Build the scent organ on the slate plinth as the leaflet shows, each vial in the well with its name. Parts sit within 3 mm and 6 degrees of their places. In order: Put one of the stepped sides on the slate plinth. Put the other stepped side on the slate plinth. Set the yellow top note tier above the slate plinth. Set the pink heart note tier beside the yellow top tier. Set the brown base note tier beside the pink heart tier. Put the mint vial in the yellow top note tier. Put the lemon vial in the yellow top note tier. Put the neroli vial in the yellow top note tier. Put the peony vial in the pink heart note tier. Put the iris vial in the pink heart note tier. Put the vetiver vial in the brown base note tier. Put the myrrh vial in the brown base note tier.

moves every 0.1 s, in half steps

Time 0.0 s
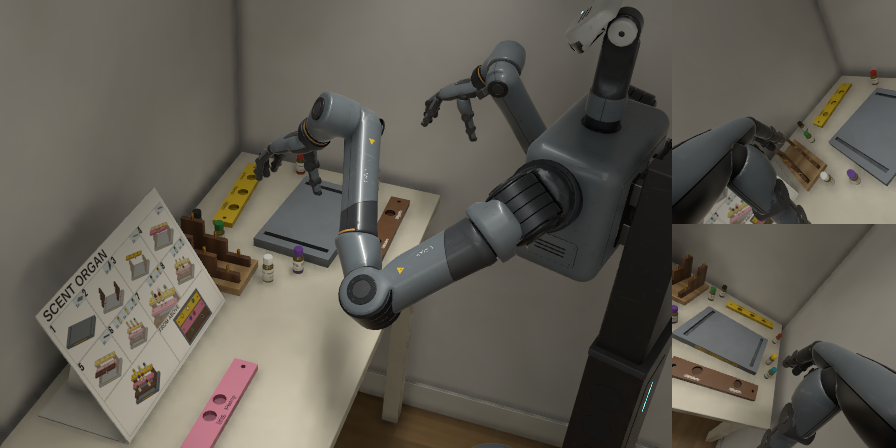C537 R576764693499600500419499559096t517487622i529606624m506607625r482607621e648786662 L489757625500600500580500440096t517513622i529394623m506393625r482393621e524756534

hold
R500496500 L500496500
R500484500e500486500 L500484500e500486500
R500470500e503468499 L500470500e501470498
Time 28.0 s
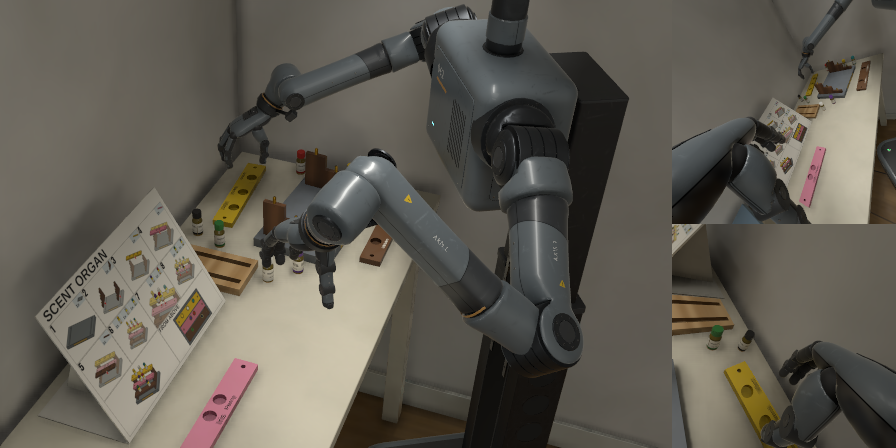C537 R456801711500600498401500488064t517507624i527587625m506587625r484587621e564719714 L497720504500600500552500415096t517513622i529394623m506393625r482393621e579722475

R472578551504560502500
R480586533504554502500
R490572513504538502500
R497550501502522501500
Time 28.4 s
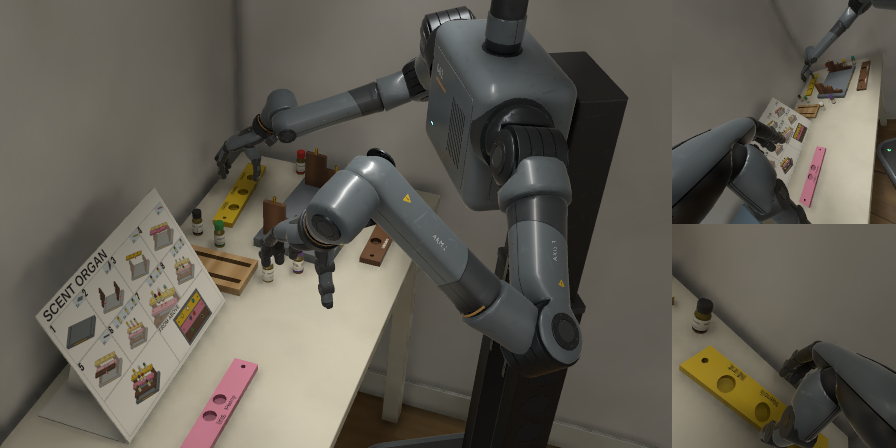C537 R453817718499600499403500523064t517507624i527587625m506587625r484587621e561738702 L496720504500600500552500415096t517513622i529394623m506393625r482393621e579722475

R499526497502510501500
hold
R500502500
hold
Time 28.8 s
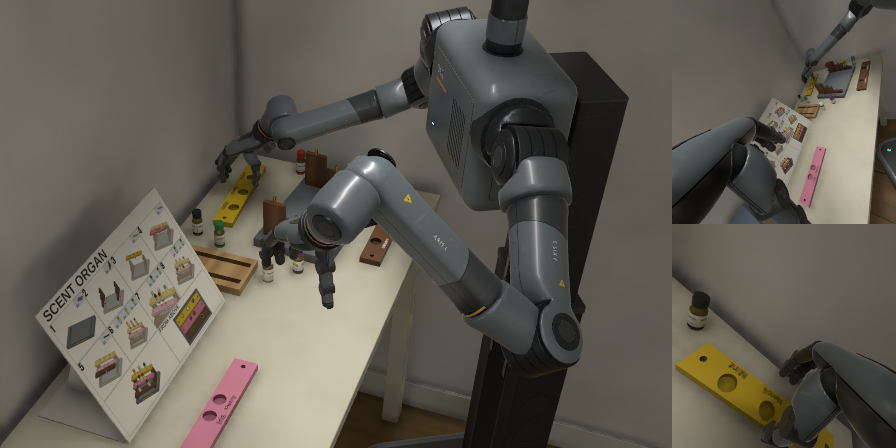C537 R453819718499600499403499526064t517507624i527587625m506587625r484587621e560741699 L497720504500600500552500415096t517513622i529394623m506393625r482393621e579722475

hold
hold
R501506498
R501516498
R501530498
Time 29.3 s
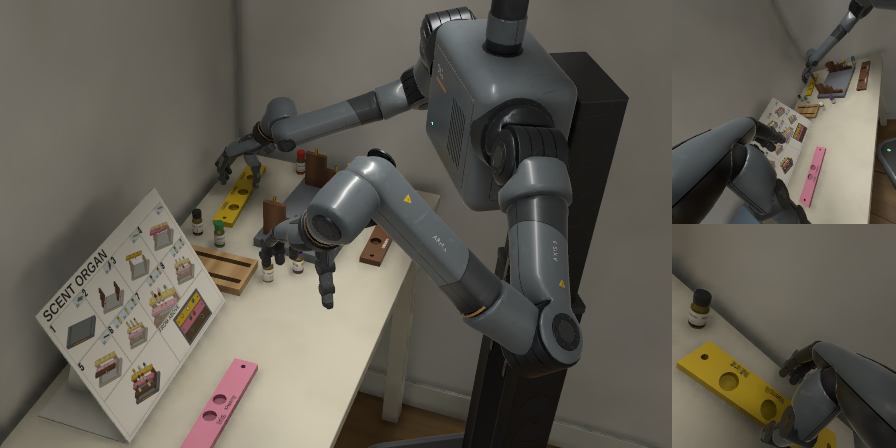C537 R453821718499600499403499525064t517507624i527587625m506587625r484587621e559741698 L497720504500600500552500415096t517513622i529394623m506393625r482393621e579722475

R500540500503500499500
R500534500
R500522500500500500500
R500510500
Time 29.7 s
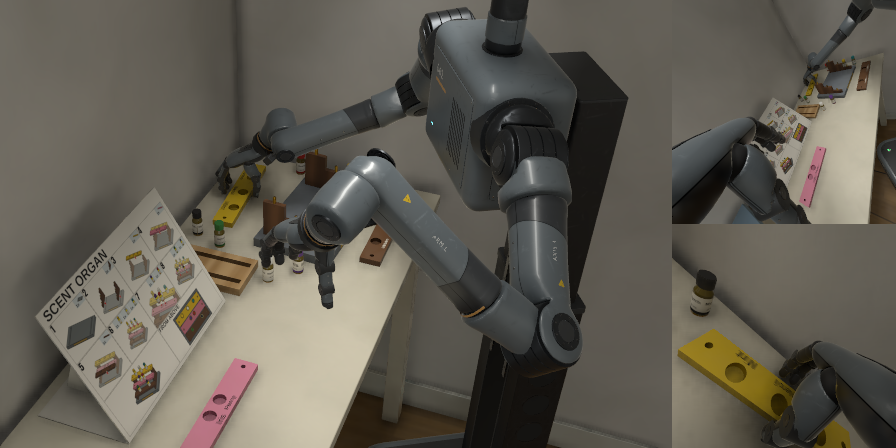C537 R453828718499600500403499526064t517507624i527587625m506587625r484587621e557744695 L496720504500600500552500415096t517513622i529394623m506393625r482393621e579722475

hold
hold
hold
Rt500504500i500498500m500497500r500497500
Rt500506500i500496500m500495500r500495500
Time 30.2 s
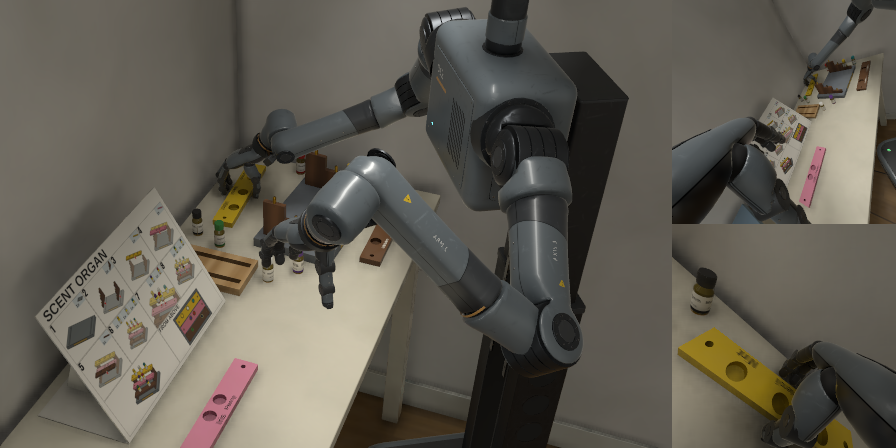C537 R453828718499600500403499526061t517508624i527586625m506586625r484586621e557744695 L496720504500600500552500415096t517513622i529394623m506393625r482393621e579722475

Rt500506500m500495500
Rt500505500i500496500m500495500r500495500
Rt500504500i500496500m500495500r500495500
Rt500503500i500496500m500495500r500495500
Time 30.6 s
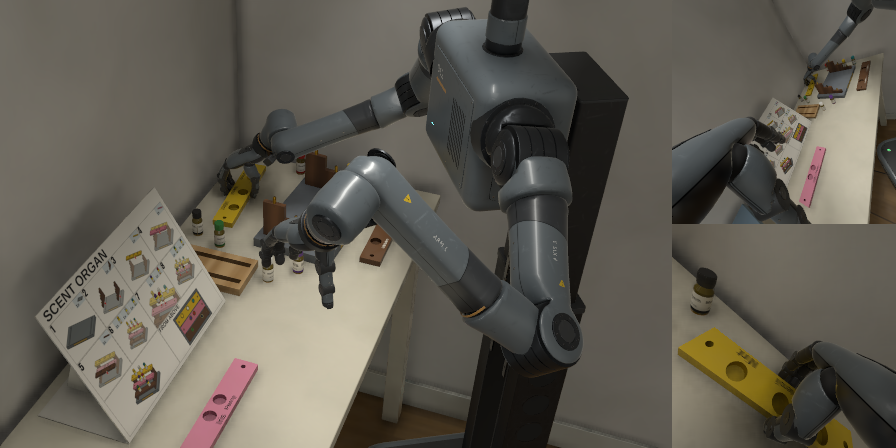C537 R453828718499600500403499526050t517514624i527581625m506580625r484580621e557744695 L496720504500600500552500415096t517513622i529394623m506393625r482393621e579722475

Rt500503500i500495500m500495500r500495500
Rt500499500i500495500m500499500r500498500
Ri499494500r500501500
Rt500505499i500497499m500498499r500499500
Rt501518498i499493499m500494499r500498499
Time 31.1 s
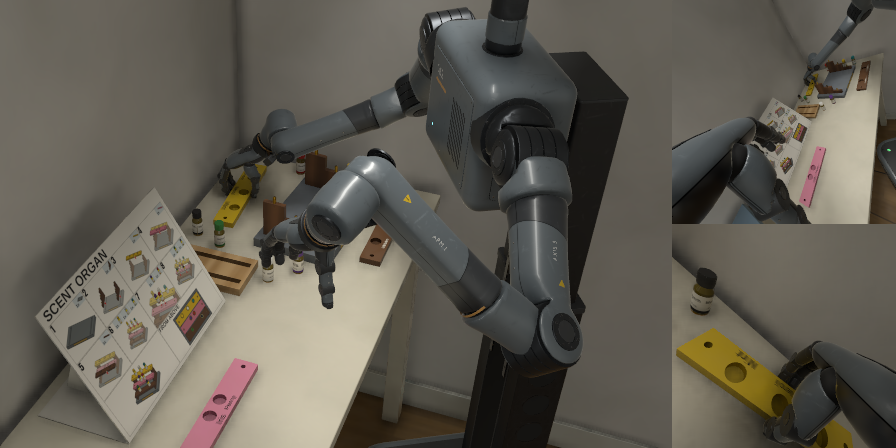C537 R453828718499600500403499526047t517513624i526577625m506577625r485578621e557744695 L496720504500600500552500415096t517513622i529394623m506393625r482393621e579722475

Rt502528494i499488497m500491498r500496499
R500498500t502530493i499485497m500491498r500496499
R500488500t502530493i499483497m500490498
R500474500500496500500m500489497
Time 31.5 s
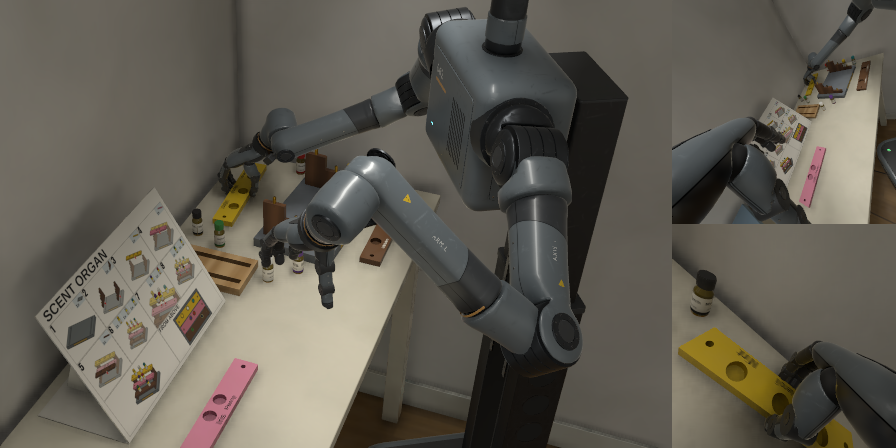C537 R453827718499600500403499525044t517516623i526577625m506577625r485577621e557744695 L496720504500600500552500415096t517513622i529394623m506393625r482393621e579722475

R501450503500480500500
R502430501500464500500
R504428500500454500500
R508434497498452499500
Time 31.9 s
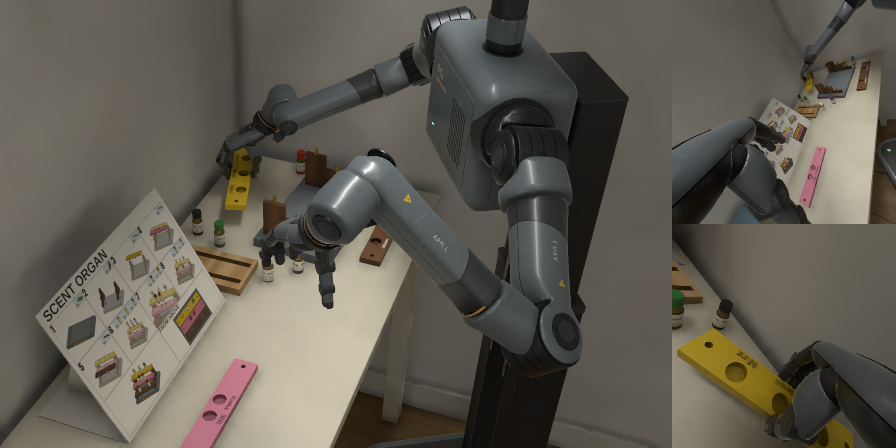C537 R453813718499600501400499498044t517516624i526576625m506577625r485577621e559731707 L497720504500600500552500415096t517513622i529394623m506393625r482393621e579722475

R513442495498452499500
R518444493498452499500
R524448489498454499500
R526446485498452499500
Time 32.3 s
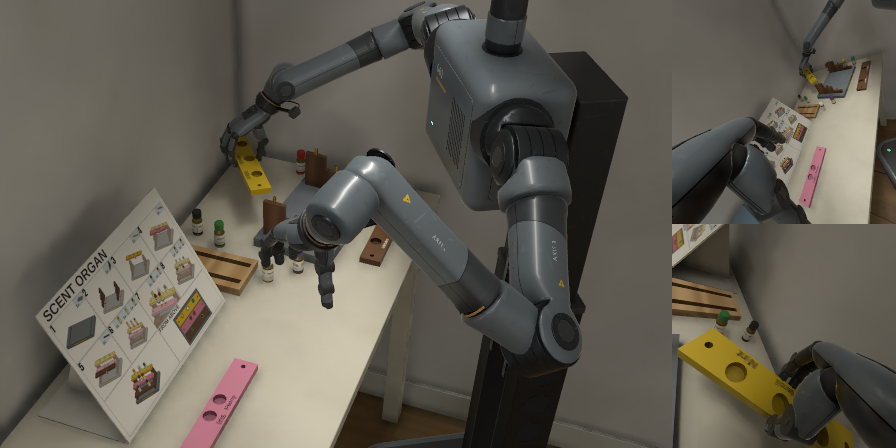C537 R458801715499600500407499463044t517516624i526576625m506577625r485577621e558713717 L496720504500600500552500415096t517513622i529394623m506393625r482393621e579722475

R529446482499446497500
R527446481498440499500
R527462477498434499500
R527488477498434499500
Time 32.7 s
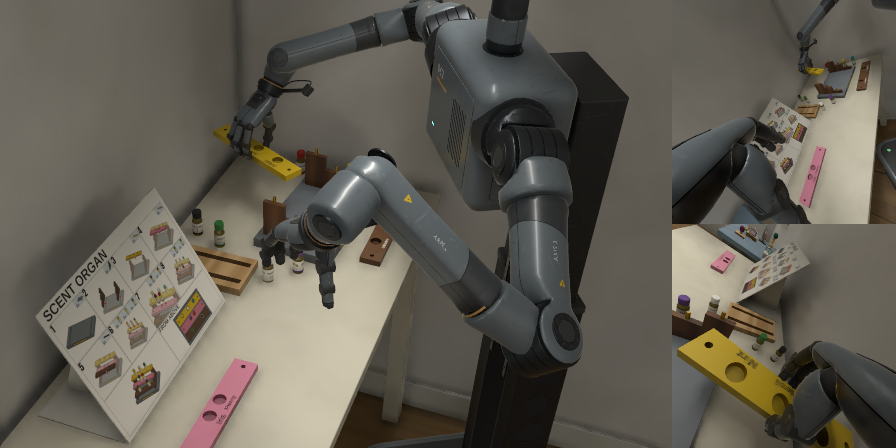C537 R464792711498600501433499426044t517516624i526576625m506577625r485577621e559709718 L497720504500600500552500415096t517513622i529394623m506393625r482393621e579722475

R522526483498438499500
R516556487498444499500
R508558492498458499500
R503540497501474498500
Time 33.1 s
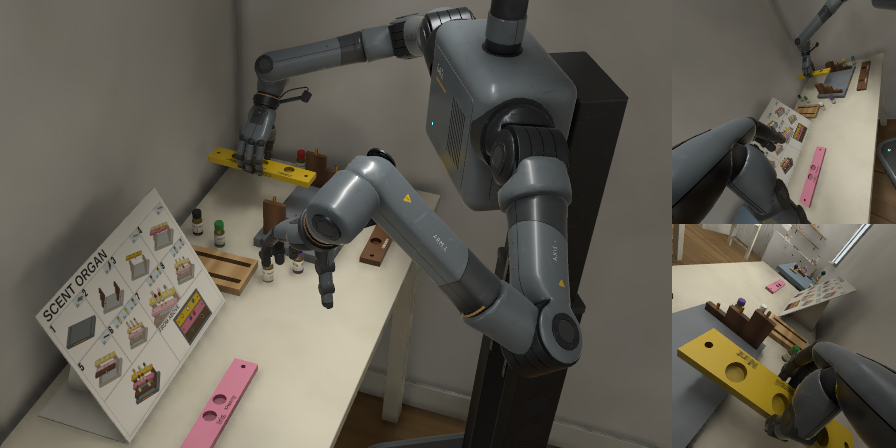C537 R467803709499600499464499407044t517516624i526576625m506576625r485577621e552718714 L496720504500600500552500415096t517513622i529394623m506393625r482393621e579722475

R503518499501488498500
R503504499
hold
hold
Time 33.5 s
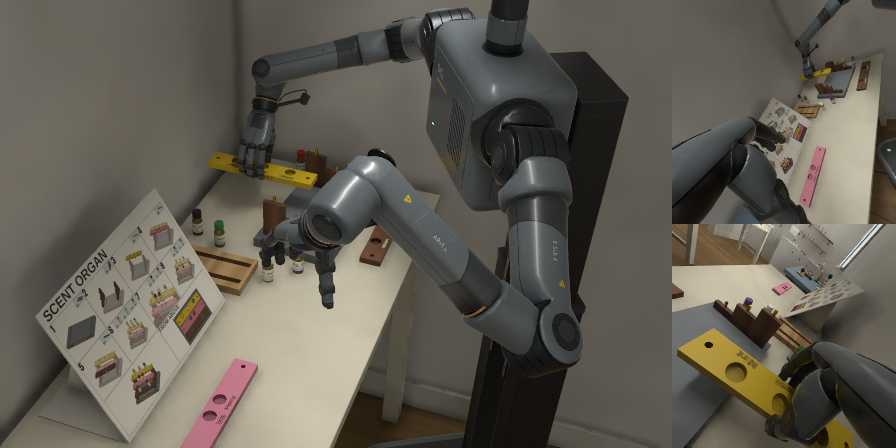C537 R467804709499600500467499406044t517516624i526576625m506576625r485577621e549720713 L497720504500600500552500415096t517513622i529394623m506393625r482393621e579722475

R500498500t504530493 L500498500
R498490499e499488502 L500490500e500490500
R500474500e499472502 L500474500e500474500
R500456500e502460501 L500460500e498460499
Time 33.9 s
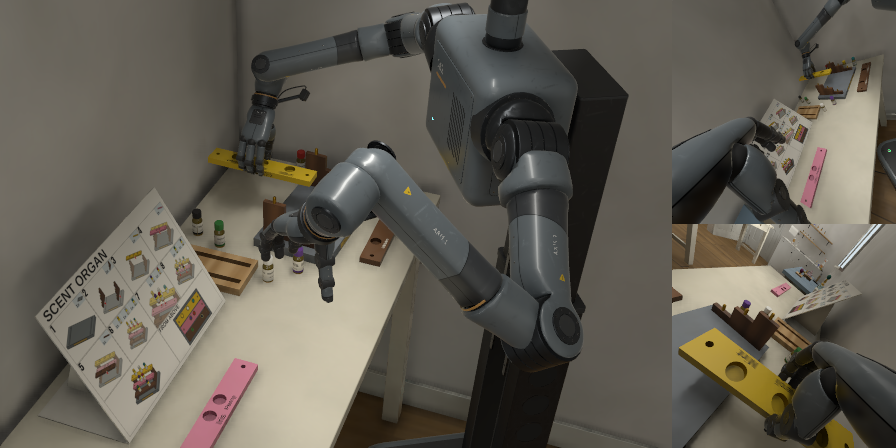C537 R467801709499600500467499406044t518516624i526576625m506576624r485576621e549717713 L496716504500600500552500415096t517513622i529394623m506393625r482393621e579719474

R502448501e503454503 L503450499e496456498
R502450501e503456503 L503452499e496458498
R500458500e502460501 L500458500e498460499
R500464500e498462499 L500464500e500462500
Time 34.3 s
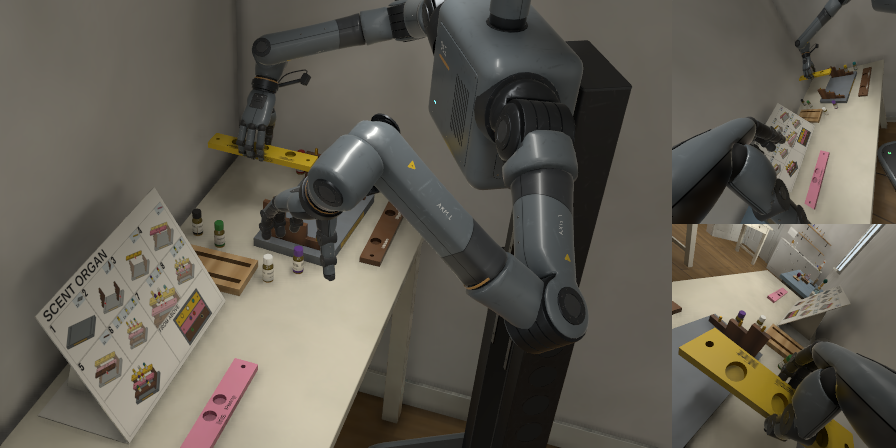C537 R467790709499600500467499406044t518516624i526576625m506576624r485576621e550708713 L497706504500600500552500415096t517513622i529394623m506393625r482393621e578710474

R500472500e495466496 L500474500e506466502
Re495482496 L500488500
R501498498
hold
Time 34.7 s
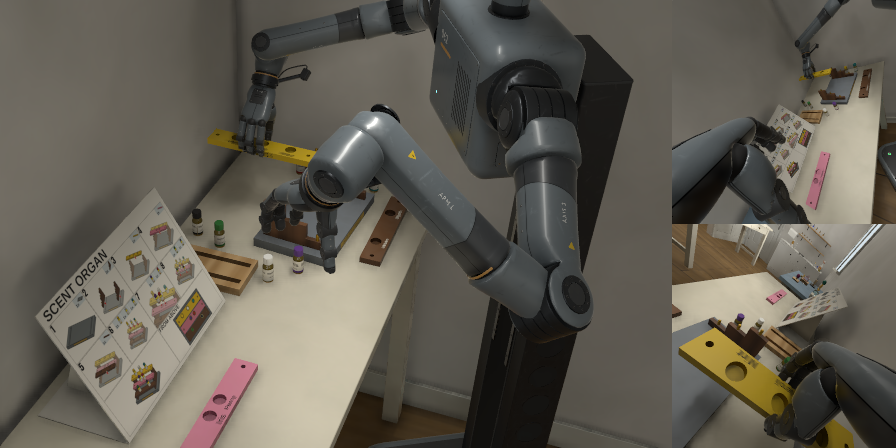C537 R467788709499600500467499406044t518516624i526576625m506576624r485576621e549703713 L497704504500600500552500415096t517513622i529394623m506393625r482393621e579705475

hold
hold
R500486500500492500500
R503472499500482500500
R506456496500468500500
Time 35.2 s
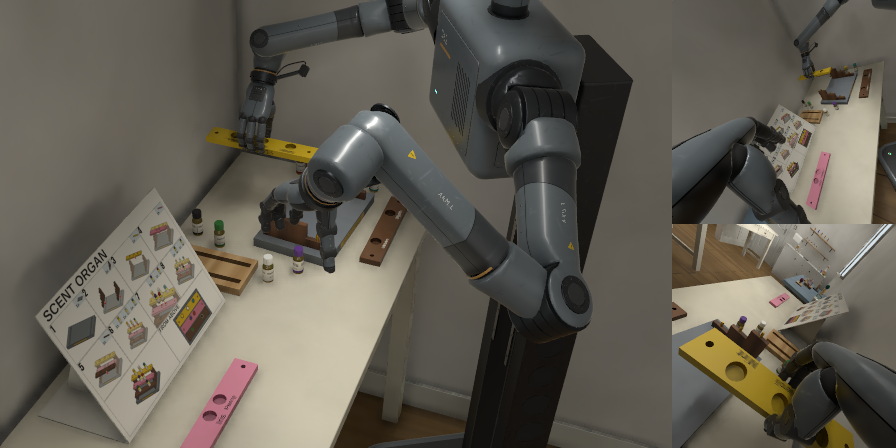C537 R467786709499600500471499404044t518516624i526576625m506576624r485576621e549702713 L496703504500600500552500415096t517513622i529394623m506393625r482393621e579705474

R515448491500456500500
R527450483500444500500
R539460480500438500500
R546476474498436499500t502530493m500490498r500497500
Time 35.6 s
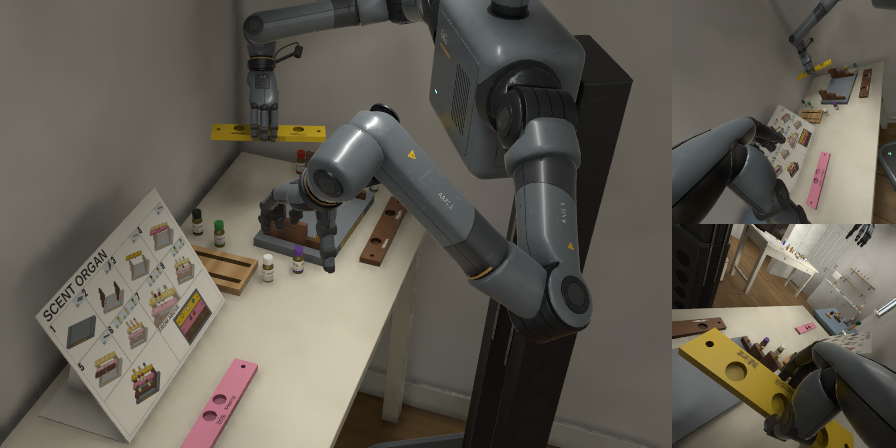C537 R473775705498600500512500401044t518516624i526576625m506576624r485576621e548697715 L496703504500600500552500415096t517513622i529394623m506393625r482393621e579705474

R549492471499436497500e496484505
R549508471501436498500
R543518475500436500500
R538534477500436500500
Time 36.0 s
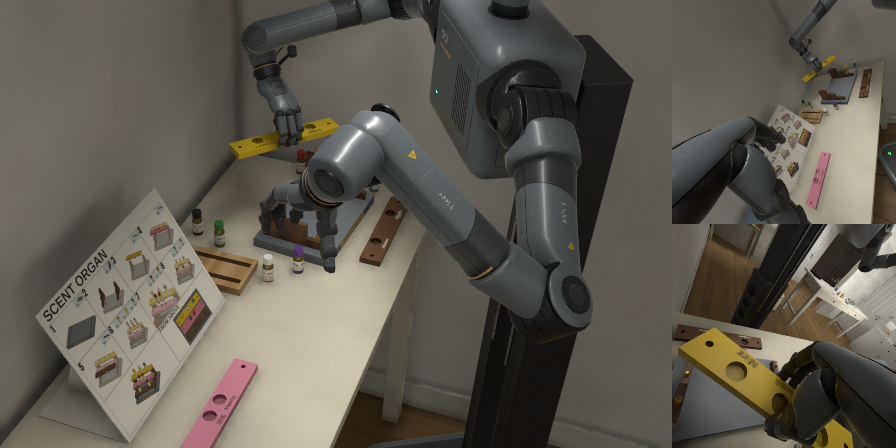C537 R483776699498600499557500418044t517516624i526576625m506576625r485577621e547696716 L496703504500600500552500415096t517513622i529394623m506393625r482393621e579705474

R532544481500436500500
R523552488501442498500
R512554492501450498500
R506544496500464500500
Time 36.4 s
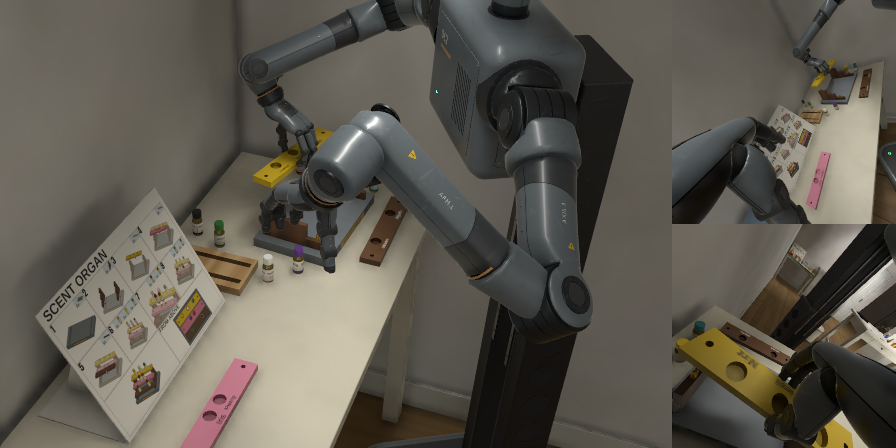C537 R488786696499600499585500447044t517516624i526576625m506576625r485577621e543702712 L497703504500600500552500415096t517513622i529394623m506393625r482393621e579705474

R503528499500478500500
R503514499500490500500
hold
R500500500502500501500
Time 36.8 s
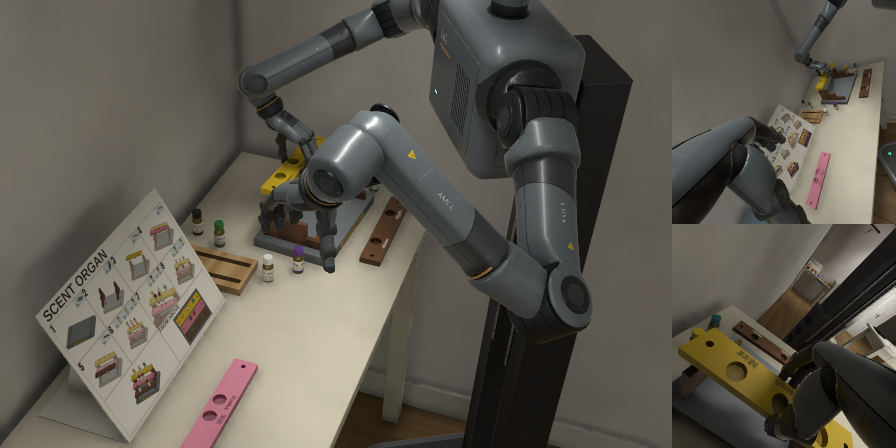C537 R488792696499600498592500460044t517516624i526576625m506576625r485577621e542704711 L496703504500600500552500415096t517513622i529394623m506393625r482393621e579705474

hold
hold
hold
R502504501500498500500
